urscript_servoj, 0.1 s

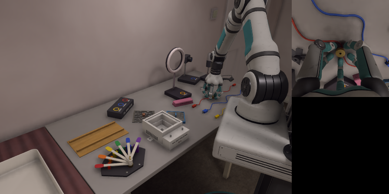R joints 64 37 106 0 36 -118, 288 -464 18, 0 0 -100, 58 81 0, 41, tips 0 -28 146, 27 -9 147, 17 23 147, -17 23 147, -27 -9 146. Torso joints 608. Base. Camera 119 756 611, 41 -79 -46, -89 -46 0
servoj([1.1138, 0.6497, 1.8555, -0.0023, 0.6347, -2.0623])
rq_move(189)
set_thumb([0.000, -0.028, 0.146])
set_index([0.027, -0.009, 0.147])
set_middle([0.017, 0.023, 0.147])
set_ring([-0.017, 0.023, 0.147])
set_little([-0.027, -0.009, 0.146])
set_torso([0.608])
set_base([0.000, 0.000, 0.0000])

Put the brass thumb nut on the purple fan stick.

servoj([1.1144, 0.6548, 1.8558, -0.0025, 0.6273, -2.0627])
set_thumb([0.000, -0.029, 0.147])
set_middle([0.016, 0.023, 0.147])
set_ring([-0.016, 0.023, 0.147])
set_little([-0.027, -0.009, 0.147])
